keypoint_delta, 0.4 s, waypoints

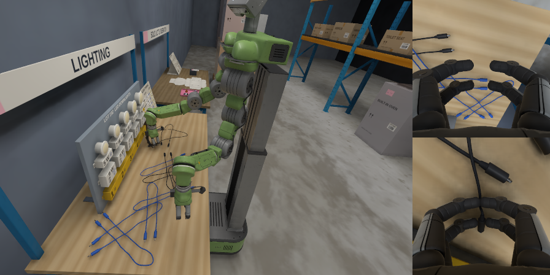R -310 854 1173, 0 100 0, 67 0 -75, 0, tips 19 -8 133, 18 6 132, -18 14 131, -18 -14 131. L -33 718 525, 0 100 1, 18 1 -98, 22, tips 18 19 130, 18 -19 131, -18 -19 131, -18 19 131. Base. Camera 1636, 5 54 84, 100 -10 0

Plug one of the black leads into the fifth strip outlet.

R500500500t500516487i500476481m500478486r500522485 L500500500501500496499500505t500500500i500499500m500499500r500501500 B500500500
